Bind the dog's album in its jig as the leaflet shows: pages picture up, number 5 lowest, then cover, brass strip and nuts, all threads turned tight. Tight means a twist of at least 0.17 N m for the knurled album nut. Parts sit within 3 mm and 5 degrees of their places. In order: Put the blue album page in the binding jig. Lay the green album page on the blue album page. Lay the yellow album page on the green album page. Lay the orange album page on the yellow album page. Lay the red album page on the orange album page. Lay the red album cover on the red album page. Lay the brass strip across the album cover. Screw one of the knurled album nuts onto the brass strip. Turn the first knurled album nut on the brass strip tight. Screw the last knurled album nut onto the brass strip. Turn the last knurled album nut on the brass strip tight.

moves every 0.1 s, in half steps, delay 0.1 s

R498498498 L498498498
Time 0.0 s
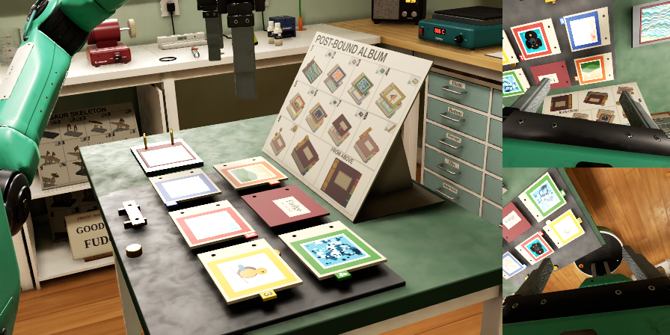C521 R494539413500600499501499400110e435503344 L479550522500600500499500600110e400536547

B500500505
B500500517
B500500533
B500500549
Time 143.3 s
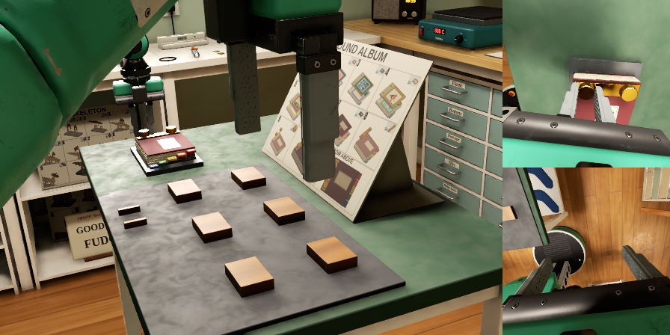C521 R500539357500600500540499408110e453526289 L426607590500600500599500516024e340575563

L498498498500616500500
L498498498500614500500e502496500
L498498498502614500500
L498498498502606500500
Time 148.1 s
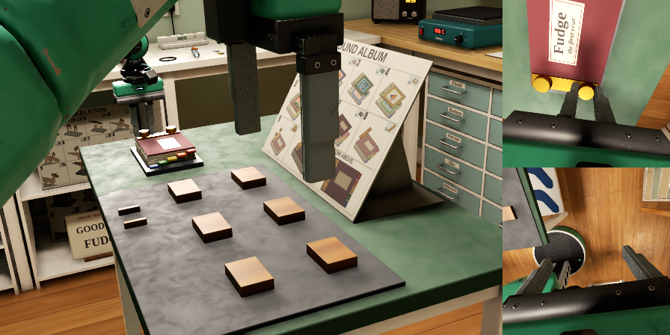C521 R500539357500600500539500408110e453526289 L426607590500600500404500474023e340574563

L498498500502626500500
L500498500502624502500e504498500
L500498500502624502500
L500498500500622500500
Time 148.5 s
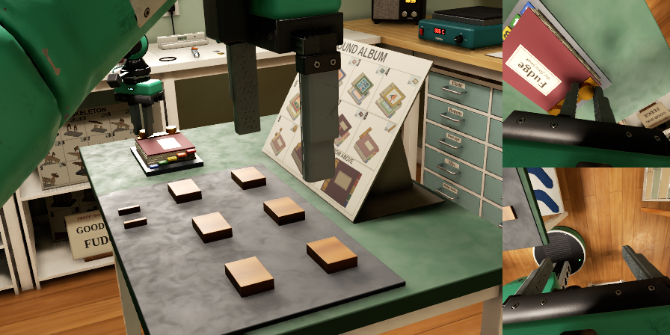C521 R500539357500600500540500408110e453526289 L426607590500600500420500560023e340574563

L498498500500622500500e502498500
L498498500502622500500
L500498498502624500500
L500498498502624500500e504498500
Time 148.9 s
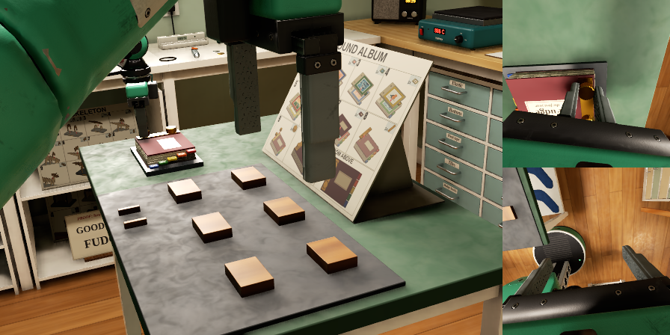C521 R500539357500600500540500408110e453526289 L426608590500600500497500600023e340574563

L500498498502624500500
L500498498502622500500
L498498498502624500500e502498500
L498498498502622500500
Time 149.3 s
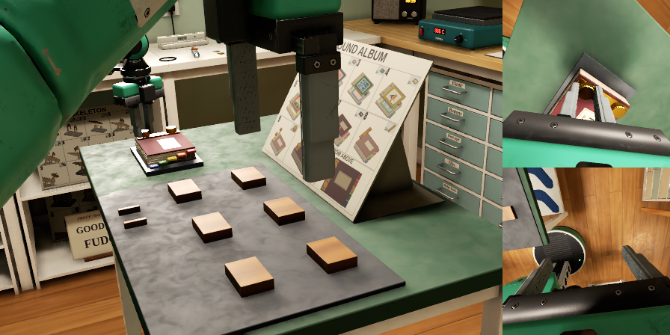C521 R500539357500600500540500408110e453526289 L426608590500600500576500565023e341575563

L498498498502624500500
L500498498500624500500
L500498498500624500500e504496500
L498498498500624500500
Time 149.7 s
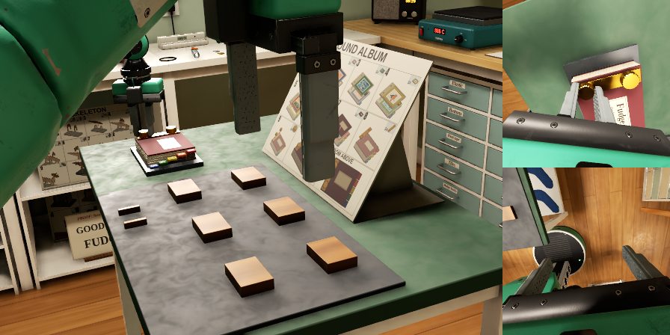C521 R500539357500600500539499408110e453526289 L426608590500600500598500481023e341575563

L498498498500624500500
L498500498502616500500e502498500
L498498498502574500500
L498498498500528500500
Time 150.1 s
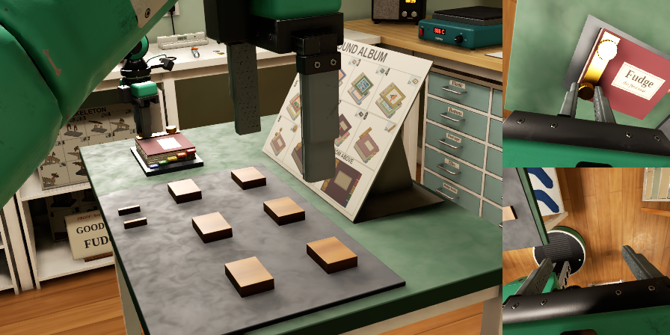C521 R500539357500600500539500408110e453526289 L427608590500600500551500414023e340575563

hold
hold
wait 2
L498498498500498500511
L498498498500488500500
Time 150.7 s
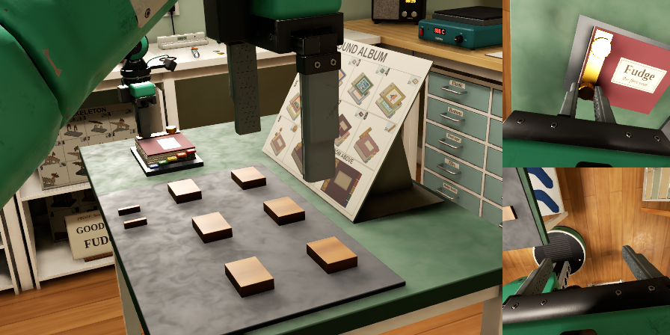C521 R500539357500600500539500408110e453526289 L427608590500600500546500411023e340575563

L498498498500446500500
L500498498500404500500
L500498498500382500500
L498498500500376500500e504496500
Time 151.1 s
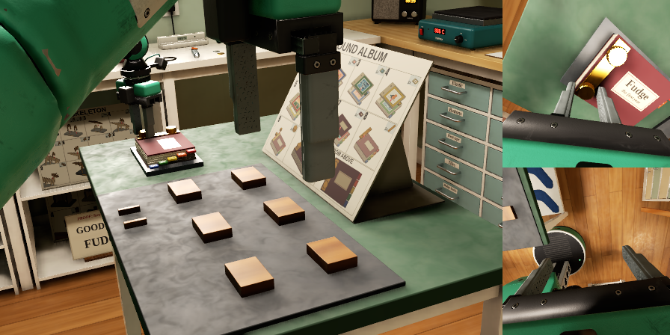C521 R500539357500600500540500408110e453526289 L427608590500600500582500442034e340575563

L498498500500376500500
L498496498500378498500e498490498
L498498498500376500500
L500496498500378500500
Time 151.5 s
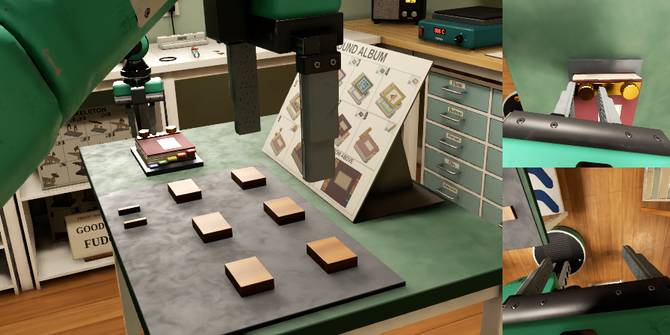C521 R500539357500600500540499408110e453526289 L426608590500600500596500529034e340575563

L500498498500378500500
L498498498500376498500e502496500
L498498498500376498500
L498498498500376500500
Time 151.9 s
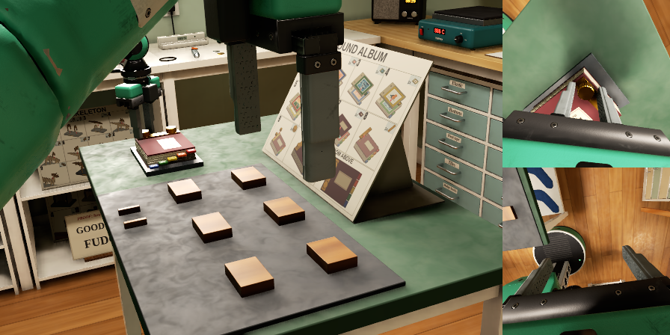C521 R500539357500600500540499408110e453526289 L426608590500600500537500593034e340575563

L498498498500378500500
L498498498500378500500e504496500
L498498498500378498500
L500496498500378498500e498492498
